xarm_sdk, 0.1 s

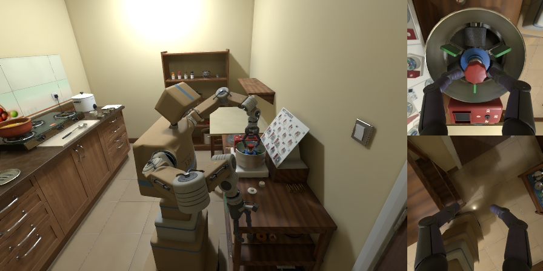R 397 -340 142, 31 -14 -94, -42 -91 0, 57, tips 0 -37 146, 0 37 146. L 454 292 194, 0 -1 -100, -98 -18 0, 54, tips 0 35 146, 0 -35 146. Base. Camera 337 -877 822, -16 89 -43, 99 16 -4
right.set_servo_cartesian([397.1, -339.9, 142.0, -180.0, -20.0, -24.7])
right.set_gripper_position(387)
right.move_thumb(0.0, -37.3, 145.8)
right.move_index(0.0, 36.7, 146.4)
left.set_servo_cartesian([453.9, 291.7, 193.6, 179.8, -0.4, -79.9])
left.set_gripper_position(361)
left.move_thumb(0.0, 35.2, 145.7)
left.move_index(0.0, -35.0, 146.3)
base.move(0.0, 0.0, 0.0)

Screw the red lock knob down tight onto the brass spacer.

right.set_servo_cartesian([397.0, -339.7, 142.3, -180.0, -20.0, -24.7])
right.move_thumb(0.0, -37.9, 145.8)
right.move_index(0.0, 36.4, 146.3)
left.set_servo_cartesian([453.7, 292.1, 194.0, 179.9, -0.6, -76.7])
left.move_thumb(0.0, 35.9, 145.7)
